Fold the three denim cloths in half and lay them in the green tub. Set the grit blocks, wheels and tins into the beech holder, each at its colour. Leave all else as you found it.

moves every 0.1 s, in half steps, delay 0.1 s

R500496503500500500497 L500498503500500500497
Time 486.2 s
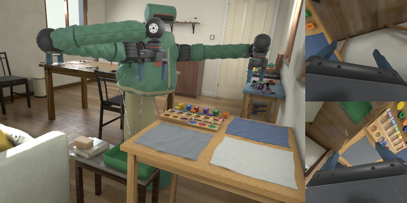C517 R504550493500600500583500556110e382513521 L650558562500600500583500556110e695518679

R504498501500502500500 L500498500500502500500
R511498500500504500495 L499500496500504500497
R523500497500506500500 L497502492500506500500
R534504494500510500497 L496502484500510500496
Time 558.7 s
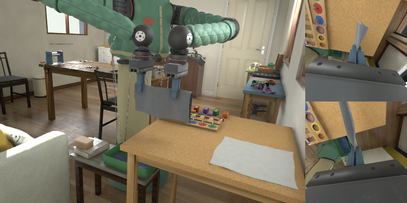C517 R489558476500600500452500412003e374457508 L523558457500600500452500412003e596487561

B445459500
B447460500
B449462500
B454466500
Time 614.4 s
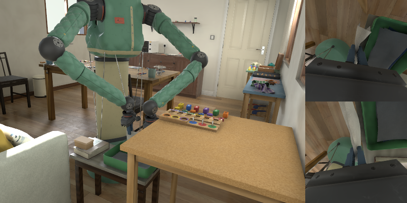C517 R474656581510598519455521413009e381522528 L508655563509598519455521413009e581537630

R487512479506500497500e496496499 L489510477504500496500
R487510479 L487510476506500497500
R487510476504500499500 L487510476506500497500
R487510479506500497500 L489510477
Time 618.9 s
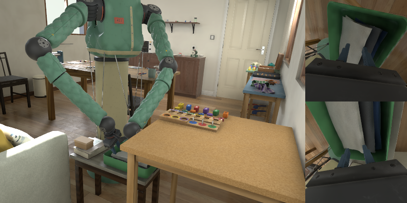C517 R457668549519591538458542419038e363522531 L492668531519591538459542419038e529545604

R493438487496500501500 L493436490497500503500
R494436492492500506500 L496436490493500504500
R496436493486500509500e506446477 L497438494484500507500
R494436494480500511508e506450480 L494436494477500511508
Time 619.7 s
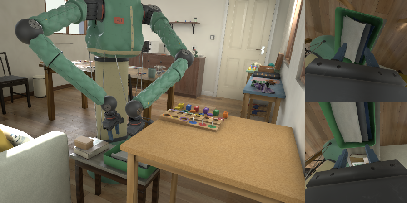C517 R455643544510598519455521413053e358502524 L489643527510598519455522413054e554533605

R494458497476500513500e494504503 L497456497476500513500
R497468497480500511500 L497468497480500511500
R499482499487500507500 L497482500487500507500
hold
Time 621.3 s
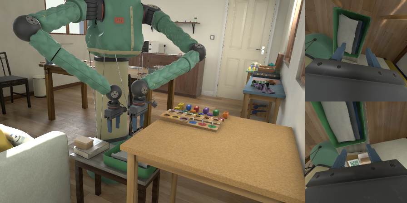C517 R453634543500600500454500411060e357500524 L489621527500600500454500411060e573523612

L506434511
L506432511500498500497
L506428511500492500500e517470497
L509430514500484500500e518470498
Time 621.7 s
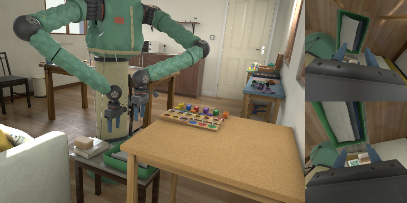C517 R453634543500600500454500411060e357500524 L490608529500600500455500411054e578517613

L513430515500478500500
L517434517501472501495
L526436520501468501500
L533442524500466500500
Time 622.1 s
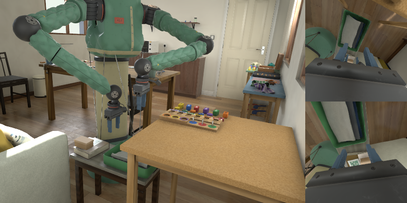C517 R453634543500600500454500411060e356500524 L492594532500600500468500405049e584511615

L540450525500466500500
L548460528500464500496
L555466529500464500500
L558474529501464499500e536492538
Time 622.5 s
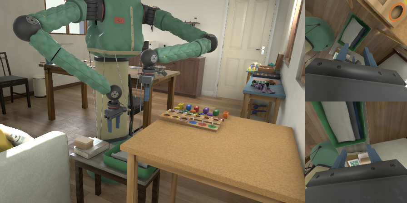C517 R453634543500600500454500411060e356500524 L500583537500600500493500400045e592508621

L562484531501464499500e536494541
L562490531500464500495e536498544
L564494532500464500500
L562494531500466500500
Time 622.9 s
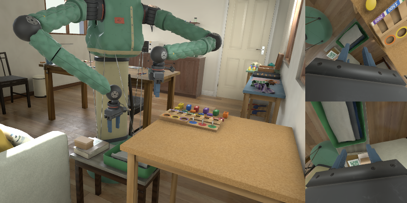C517 R453634543500600500454500411060e356500524 L513580542500600500519500402040e601506631

L562494531500466500500
L565496531500464500496
L564494529500464500500
L564494529500464500497
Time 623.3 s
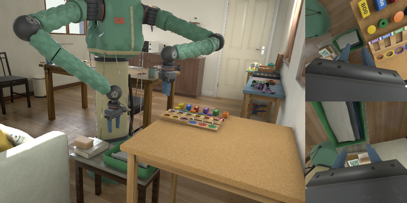C517 R453634543500600500454500411060e356500524 L526579548500600500543500410036e609506642

L561496529500464500500e524498547
L558496529500464500500e521494541
L555500527500464500500
L548506522500464500500
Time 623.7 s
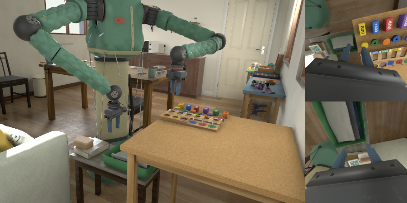C517 R453634543500600500454500411060e356500524 L539579554500600500565500424033e615505653

L535518518500466500500
L526528514500466500500
L513530507500468500500
L506522503500474500500
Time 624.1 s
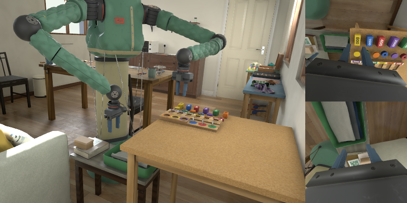C517 R454634543500600500454500411060e356500524 L547583558500600500582500443033e617507661

L501516501500480500500
L500510503500488500500
hold
hold
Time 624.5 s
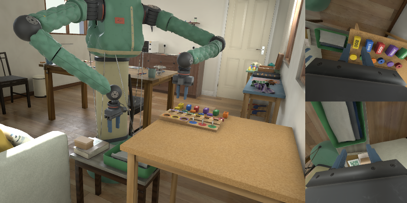C517 R454634543500600500454500411060e356500524 L548587558500600500590500456033e616510662

hold
hold
L499498501
hold
L499498501
L499498501
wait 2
L500500503
L500506503500498500500
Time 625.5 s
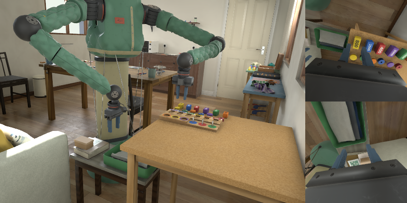C517 R454634543500600500454500411060e356500524 L547587558500600500590500456033e616510662

L501512501
L500516500
L500518500
L500520503
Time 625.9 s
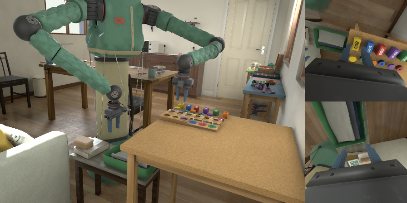C517 R454634543500600500454500411060e356500524 L547590557500600500590500457033e616511662

L500520503499498499500
L501518501
L500518500
L501518501
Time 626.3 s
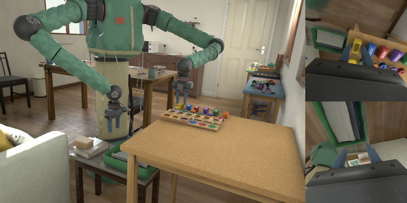C517 R454634543500600500454500411060e356500524 L548595557500600500591500458033e615514662

L500514503
L500508503e494502489
hold
hold
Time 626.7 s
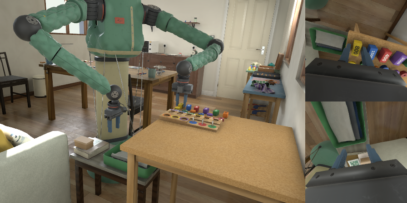C517 R454634543500600500454500411060e356500524 L548598557500600500591500458033e614515662

hold
L500498503500500500496
hold
L500498503500500500496
hold
L499498501500500500496
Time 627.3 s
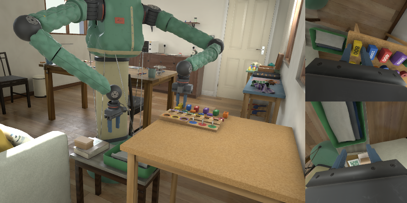C517 R454634543500600500454500411060e356500524 L548598558500600500591500458029e614514661

hold
L500496500500500500496
L501496501500500500496
hold
L500498503500500500496
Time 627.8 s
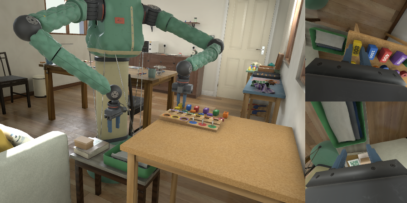C517 R454634543500600500454500411060e356500524 L548598557500600500591500458022e614514661

hold
L499498501500500500496
L500498503500500500505
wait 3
L499492501
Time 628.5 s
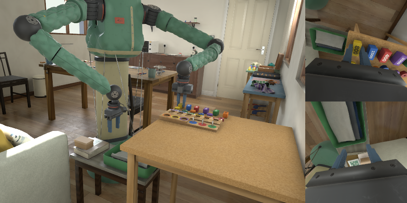C517 R454634543500600500454500411060e356500524 L548598557500600500591500458021e614514661

L499484501
L499472501
L500462500
L504452493
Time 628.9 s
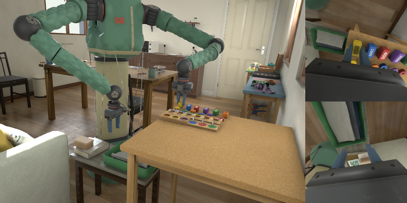C517 R454634543500600500454500411060e356500524 L548595557500600500591500458021e615514661

L507448482
L510458465
L512472450500502500500
L518486442e483490452
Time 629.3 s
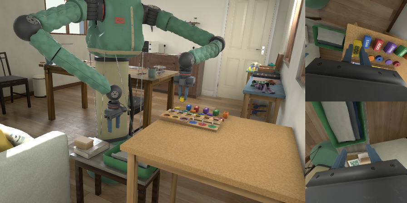C517 R453634543500600500454500411060e356500524 L549586552500600500591500458021e615510659

L518494439e479496451
L518496439499502499500e476500451
L517496441
L518494439
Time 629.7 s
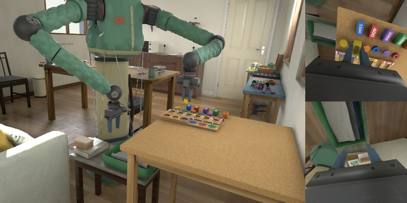C517 R454634543500600500454500411060e356500524 L553585539500600500590500456021e612509650

L518496439499502501500
L519498438
L518498439
L518498439499502499500
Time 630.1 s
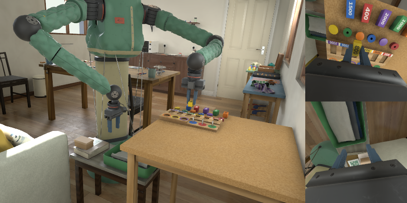C517 R453634543500600500454500411060e356500524 L557585526499600500589501455021e607509642

L518496439e463496441
L518502445
L517508452
L510522467
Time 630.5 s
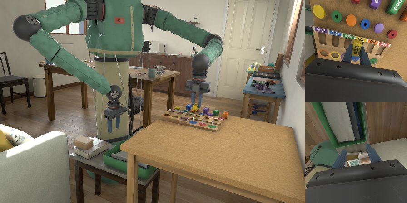C517 R453634543500600500454500411060e356500524 L560586513500600500589500455021e602507633

L506528483
L501526496
L501516501
hold
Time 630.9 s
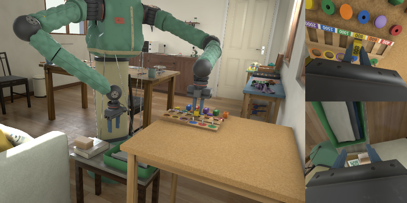C517 R453634543500600500454500411060e356500524 L561591509500600500589500455021e598510629

hold
L501496501
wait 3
L501496504
hold
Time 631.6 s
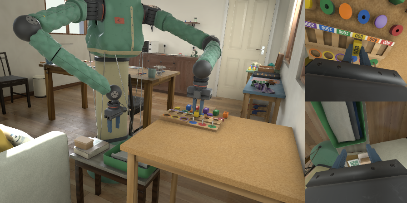C517 R453634543500600500454500411060e356500524 L561592509500600500589500455021e597511629

hold
hold
L503498503
L504500501
L503502503
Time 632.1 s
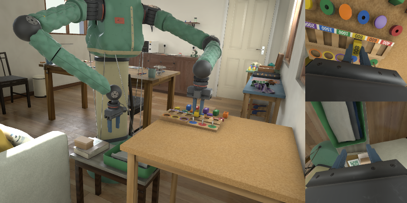C517 R453634543500600500454500411060e356500524 L562592509500600500589500455021e598511629

L500502503
L500504503
L501504501
L500506503
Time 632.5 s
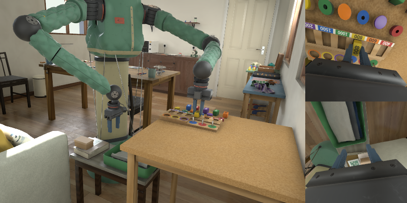C517 R453634543500600500454500411060e356500524 L562593509500600500589500455021e597511629

L500506503
L500506503
hold
hold
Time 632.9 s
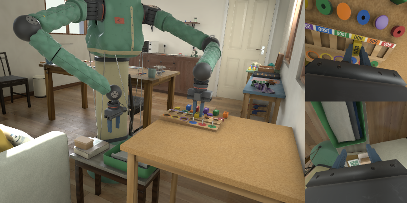C517 R453634543500600500454500411060e356500524 L562595509500600500589500455021e597512629

L500498503
hold
hold
L500498503500500500510
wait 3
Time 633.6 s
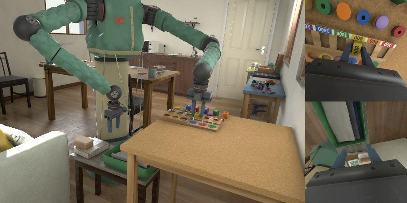C517 R453634543500600500454500411060e356500524 L562595509500600500589500455031e597512629

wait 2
L500490503
L500484503
L501472501
L503464506e499486490
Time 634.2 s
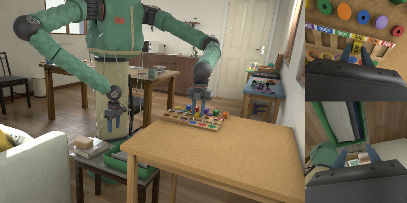C517 R453634543500600500454500411060e356500524 L562593509500600500589500455031e597512629

L510458516e507482499
L517462528e516486513
L521476541500502500500e520494523
L527488549
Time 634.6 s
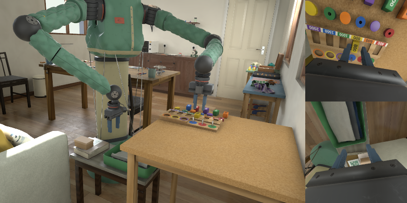C517 R453634543500600500454500411060e356500524 L564586513500600500589499455031e601508632

L531496554501502501500
L531498554501502501500
L529498554
L527496552500502500500
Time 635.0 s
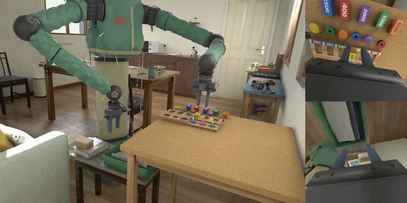C517 R453634543500600500454500411060e356500524 L570586523500600500588500453031e608507641

L531496554500502500500
L530498552500502500500
L529504551500502500500e517498534
L527514549500502500500
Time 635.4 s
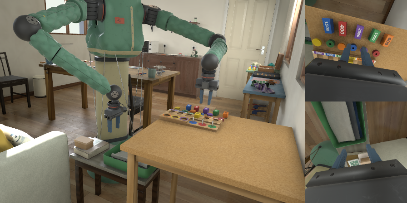C517 R453634543500600500454500411060e356500524 L576586534500600500588500452031e613506652

L520528537500502500500
L511540523
L506542511
L503536506
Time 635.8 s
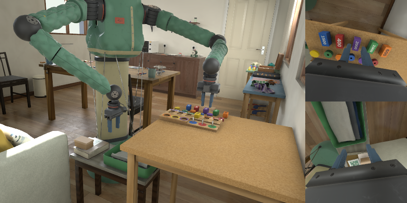C517 R454634543500600500454500411060e356500524 L580593540500600500587500451031e616507658

L500526503
L497516503
L499504501
hold
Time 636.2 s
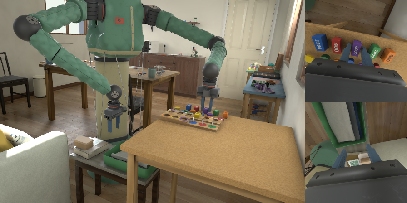C517 R454634543500600500454500411060e356500524 L580598541500600500587500451031e615510659

hold
L499496501500500500496
hold
L499498501500500500496
L499498501500500500496
